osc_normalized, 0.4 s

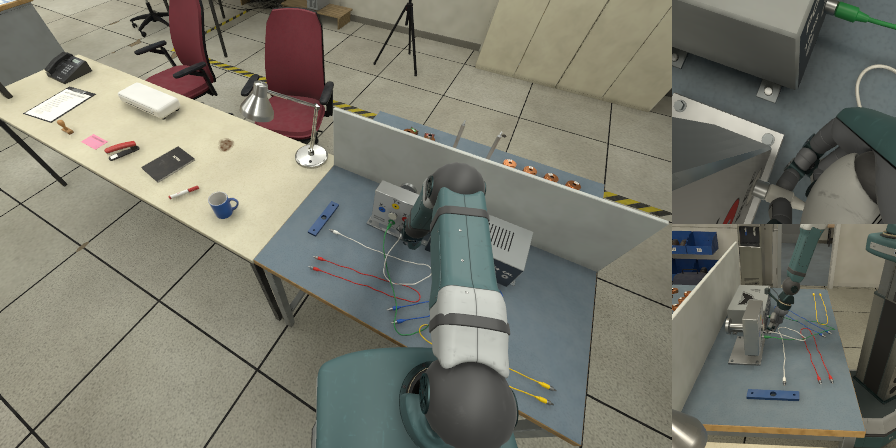R 656 -83 62, 72 33 -61, -39 -53 -75, 1, tips 16 35 107, 19 55 109, 7 46 63. Base. Camera 13 172 1010, 59 -1 -81, -1 -100 0

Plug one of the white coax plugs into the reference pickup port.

[0.000, 0.000, 0.000, 0.000, 0.000, 0.000, 0.66, -0.002, -0.122, 0.033, -0.014, 0.137, 0.021, 0.000, -0.006, 0.031, 0.000, 0.000, 0.000]
